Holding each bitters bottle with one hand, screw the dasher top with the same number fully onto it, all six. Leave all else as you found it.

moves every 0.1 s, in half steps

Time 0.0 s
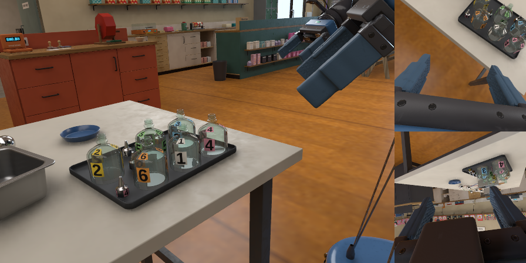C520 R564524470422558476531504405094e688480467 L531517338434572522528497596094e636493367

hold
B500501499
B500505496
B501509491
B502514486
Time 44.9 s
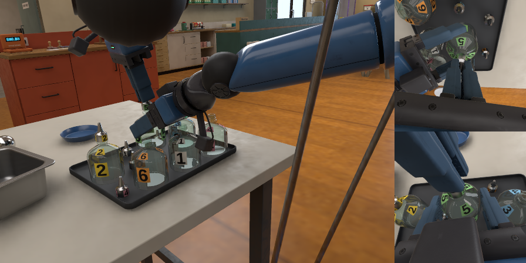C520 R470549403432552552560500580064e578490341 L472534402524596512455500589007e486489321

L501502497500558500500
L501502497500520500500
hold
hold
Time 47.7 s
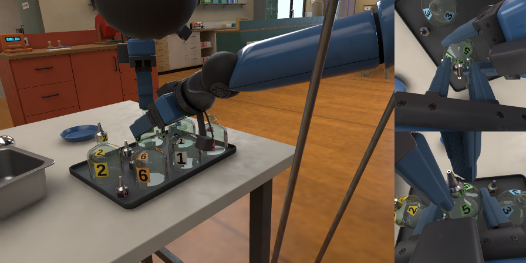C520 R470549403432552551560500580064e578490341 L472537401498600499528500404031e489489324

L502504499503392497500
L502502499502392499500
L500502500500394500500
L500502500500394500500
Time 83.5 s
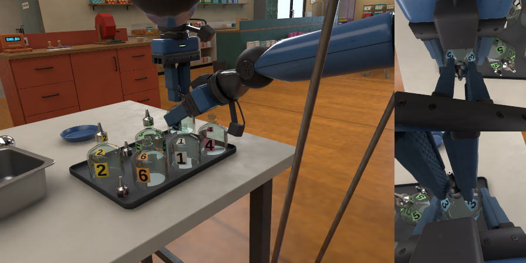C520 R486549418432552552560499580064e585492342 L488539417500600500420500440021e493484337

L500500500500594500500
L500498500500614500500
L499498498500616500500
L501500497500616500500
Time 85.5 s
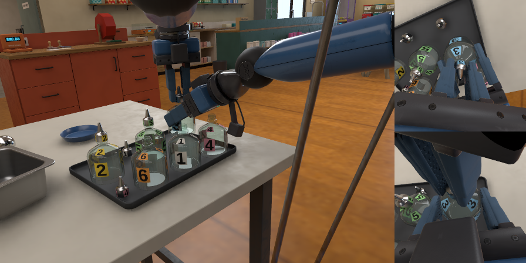C520 R486549419433552552561499579064e585492342 L488539417500600500596500527021e493484337

R499498498498498501508
hold
hold
hold
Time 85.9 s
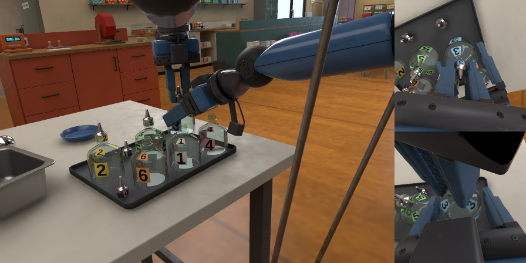C520 R486549419432553551560500580072e585492342 L487539417500600499596500527021e493484337

hold
R501498497
R510494493 L500510500
R518486486 L500524500
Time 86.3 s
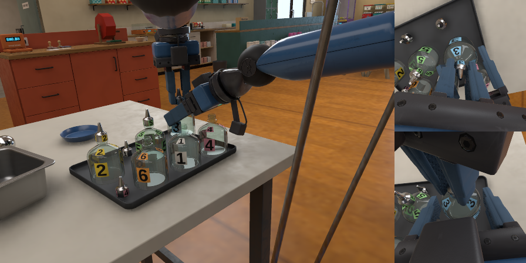C520 R488548417432553551560500580072e586492341 L487541417500600499596500527021e493484337

R522482483 L501526497
R522482483 L501522497
R513488489 L500518500
R505496496 L500516500502500499511
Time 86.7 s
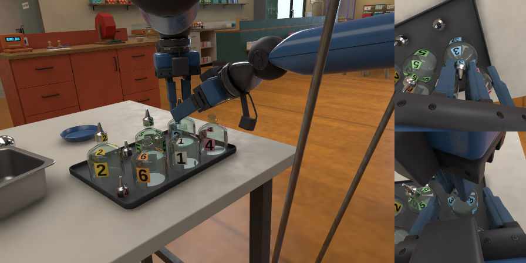C520 R491545415432553551560500580072e592492337 L488546417500600500596500527021e493484337

L498508501
hold
L500500500
hold
hold
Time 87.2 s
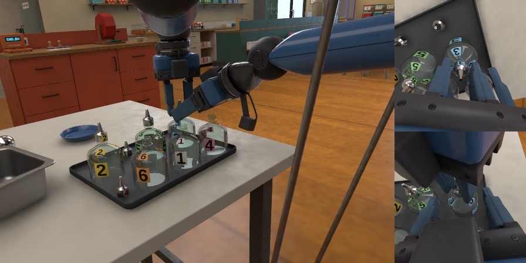C520 R491545415432553551560500580072e592493337 L487547417500600500596500527032e492484337

R503498497 L499494498500494500503
R520494485503502501500 L498466492504462499500
R539492471503504501500 L492442482507426496500
R554502459501506502500 L480452452508404491500
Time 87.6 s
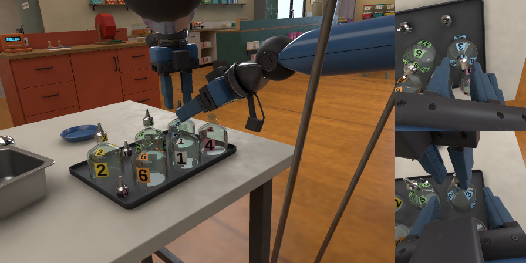C520 R496544411433552553561500579072e596493333 L487540415502600503584497554035e492485333

R561516455501508502500 L467476423507392489500
R555524457503508501500 L460492408504388486500
R547522464503506501500 L459498406503388484500
R536520474501504502500 L459502406503390482500
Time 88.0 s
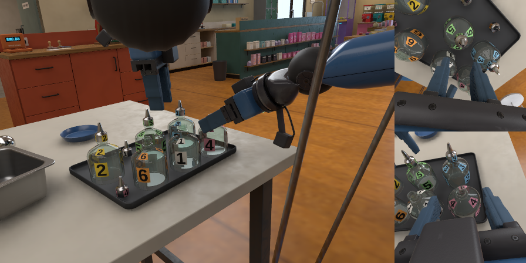C520 R508549402435551557566500575072e607492325 L479537397506599511516488598035e492491313

R525518481501504502500 L460502408502390480500
R516512491 L460502408501390477500
L460502408500392475500
L461514412499402477500
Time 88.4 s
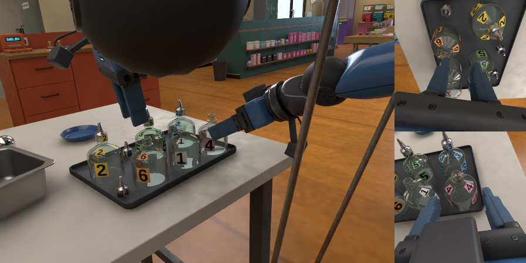C520 R511551400435550558567500574072e610491324 L469537376511597520436492576035e497493293

L467530423498418480500
L480554452498452488500
L492570482499484496500
L497568497
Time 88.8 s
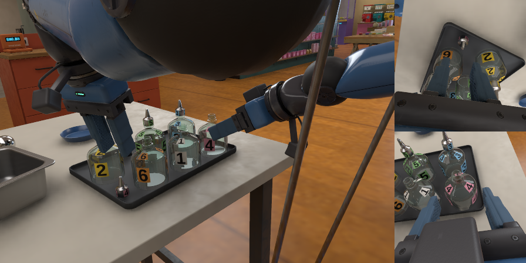C520 R512551400436550558567500574072e610491324 L465548365512596523411500545035e503492286

L498552501
L500528500
hold
hold
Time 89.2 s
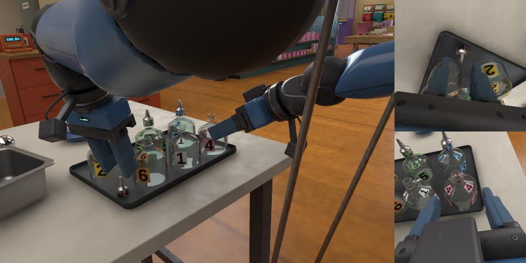C520 R511551400436550558567500574072e610491324 L464556365512597523411500545035e503492286

hold
hold
hold
L499500503
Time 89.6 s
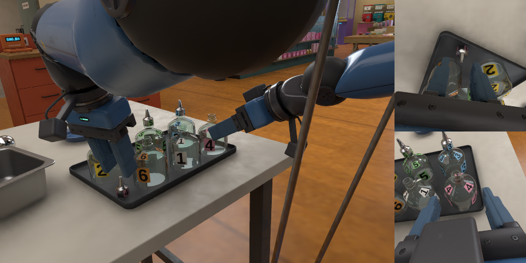C520 R511551400436550558567500574072e610491324 L464555365512597523411500545035e503492286

hold
hold
hold
R487508511 L497522499
R476518523 L497544499
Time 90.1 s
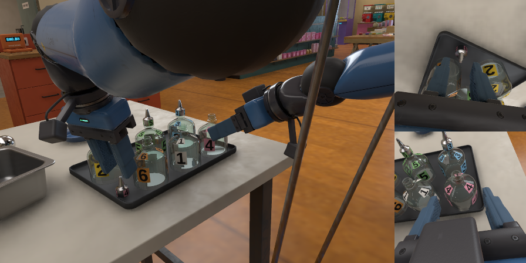C520 R510552401436550558567500574072e609492325 L464557365512597523411500545035e503492287

R474522525 L498546501
R477518520 L498536501
R480514517 L500520500
R485510511500500500460 L502504499500500500465
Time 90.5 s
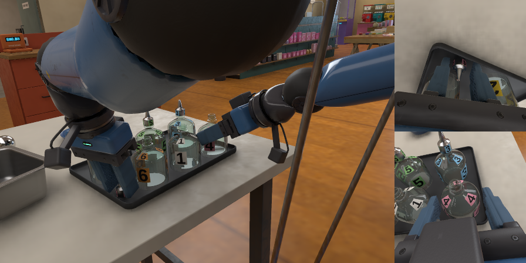C520 R505556406436550558567500574072e602493329 L464565365512597523411500545035e502492288

R491506505500500500460
R498502501500500500460
R500500500500500500460
R500500500500500500490
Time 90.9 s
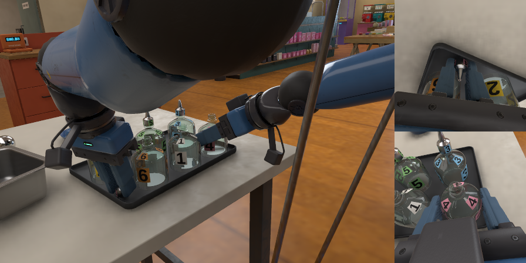C520 R504557406436550558567500574064e600493330 L464565365512597523411500545021e502492288

R500500500500500500490
R500500500500500500490 L500494500
L500462500
L500428500497494499500
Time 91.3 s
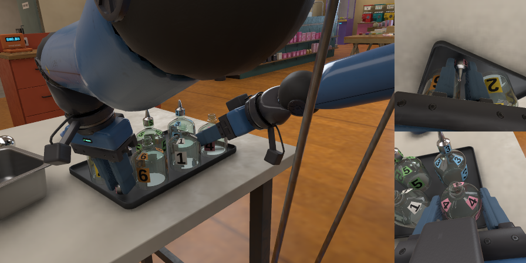C520 R504557406436550558567500574064e600493330 L464562365512597523411500545021e503492287

L500414500490462495500
L503418503482428489500
L516438516477414488500
L528458529478412490500
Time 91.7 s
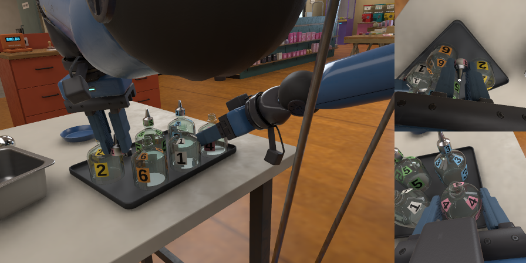C520 R504557406436550558567500574064e600493330 L465545366508598516400508501021e501492288

L536472535480412492500
L540486540484412495500
L543496543482412497500
L546500544483410499500
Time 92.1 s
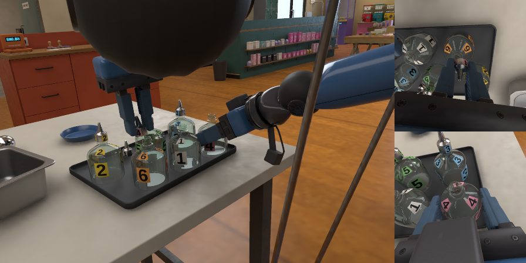C520 R504557406436550558567500574064e600493330 L474541375504600506422507438021e496493296

L546500544485408500500
L546498544486408502500
L546498546487406506500
L549500547487406511500
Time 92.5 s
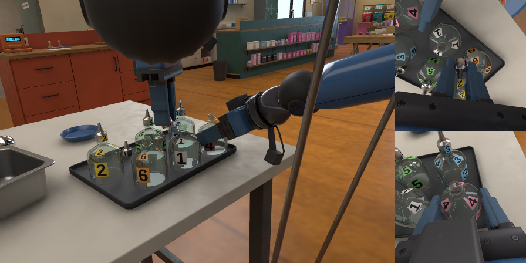C520 R504557406436550558567500574064e600493330 L484541385500600496482496402021e494492308

L549500547487404513500
L549498547490402514500
L549498549491400518500
L552498550490396522500
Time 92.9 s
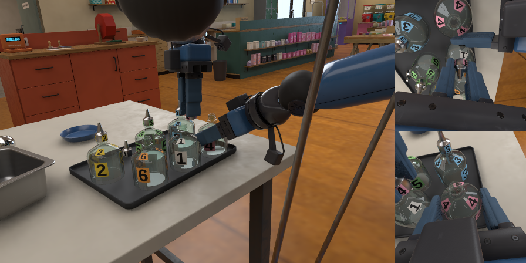C520 R504557406436550558567500574064e600493330 L496541396495599485554490416021e496489325

L549498549493402523500
L543498543495416523500
L530498528497442518500
L514498512501474508500
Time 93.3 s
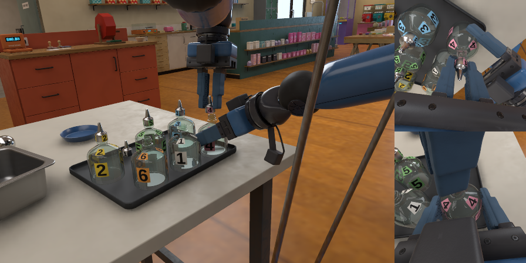C520 R504557406436550558567500574064e600493330 L505541405491596475593499464021e500482340

L503500501
hold
hold
hold
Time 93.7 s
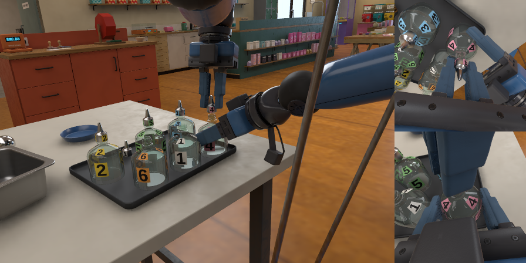C520 R504557406436550558567500574064e600493330 L505541405491597476594500466021e500482340

L499506498
L499512498
L499516498
L500514500
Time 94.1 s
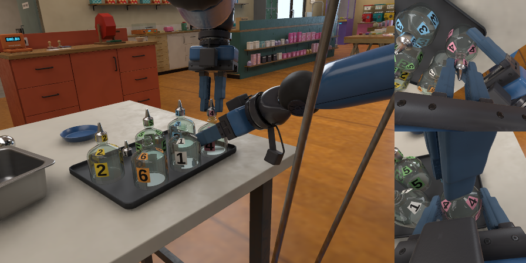C520 R504557406436550558567500574064e600493330 L505543404491597476594500466021e500482340

L500508500
L500504500500508500500
L498504501500548500500
L498506501500594500500
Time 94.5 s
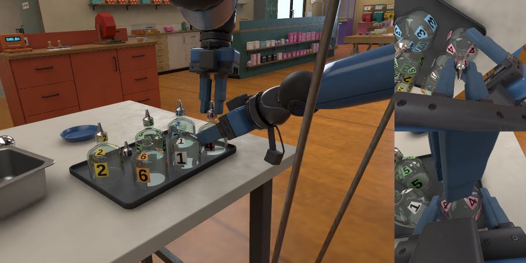C520 R504557406436550558567500574064e600493330 L505544405487597477588500452021e501482339

L498506501499614498500
L498506501499618498500
L498506501499618498500
L499504503499618498500
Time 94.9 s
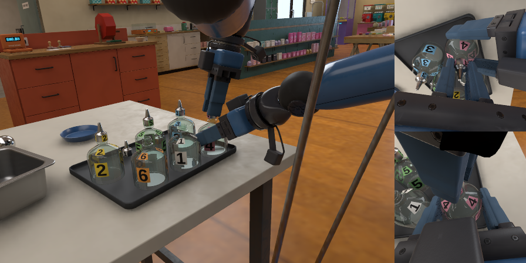C520 R504557406436550558567500574064e600493330 L505544405475597495519500402021e502487330

L499504503500618500500
L501504502500618500500
L501504502500616500500
L501504502500614500500
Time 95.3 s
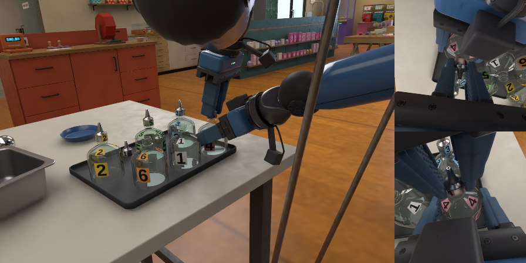C520 R504557406436550558567500574064e600493330 L505544405481597517436501423021e499490318

L501504502500612500500
L502504499500608500500
L502504499500608500500
L502504499500608500500
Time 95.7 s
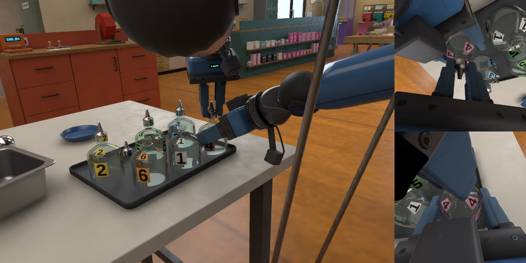C520 R504557406436550558567500574064e600493330 L505544406500597526400501496021e497492311

L502504499501608502500
L502504499501608502500
L501504497501608502500
L501504497501610502500
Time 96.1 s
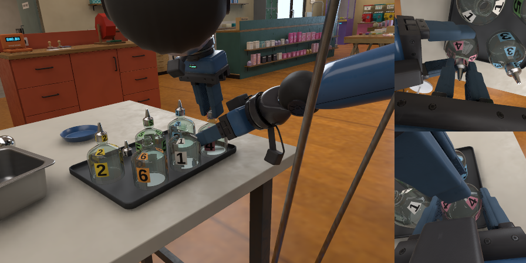C520 R504557406436550558567500574064e600493330 L506544405519596518429500570021e495491315

L501504497501612502500
L501504497500616500500
L499504498500618500500
L499504496501618502500
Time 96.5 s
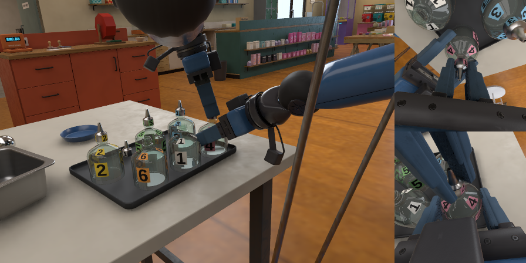C520 R504557406436550558567500574064e600493330 L506545405526596497508501600021e494488327

L499504496503618501500
L497504497502618499500
L497504499500618500500
L497504499500618500500
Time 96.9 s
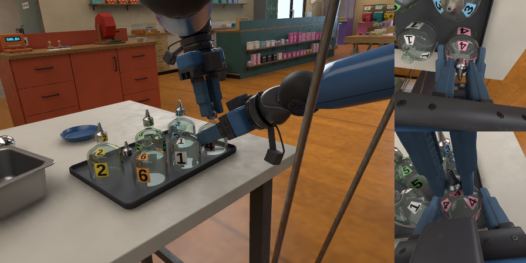C520 R504557406436550558567500574064e600493330 L506545405514597478583501556021e496484338

L497504499502602499500
L498504501499558498500
L498504501499518498500
hold
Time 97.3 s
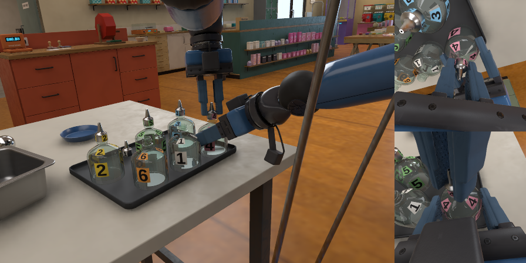C520 R504557406436550558567500574064e600493330 L505545404503596474599500512021e498482340

hold
L500504500500502500510
L500504500500502500507
hold
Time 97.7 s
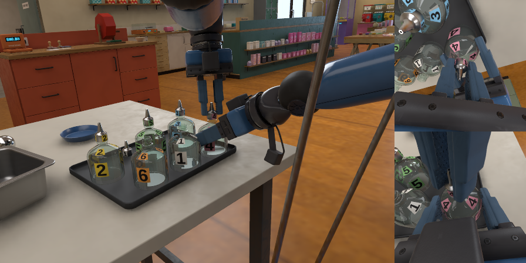C520 R504557406436550558567500574064e600493330 L505545404503596474599500511021e498482341

hold
hold
hold
L500498500503484501500
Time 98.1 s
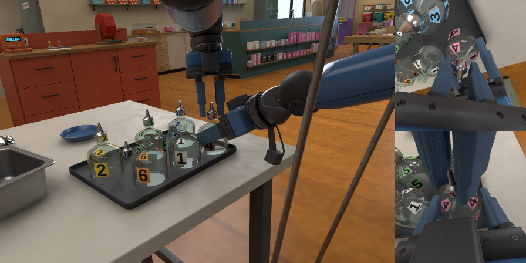C520 R504557406436550558567500574064e600493330 L505545404503596474599500511028e498482340

L500498500507440502500
L502500499509402503500
L501502502508386506500
L501502502507384508500
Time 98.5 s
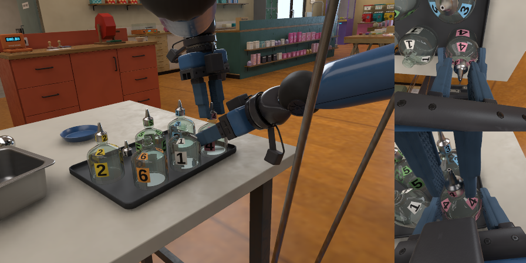C520 R504557406436550558567500574064e600493330 L506545405513598485573500568028e496485334

L501500502506384511500
L501500502504384511500
L501502502501384510500
L501502502499384511500
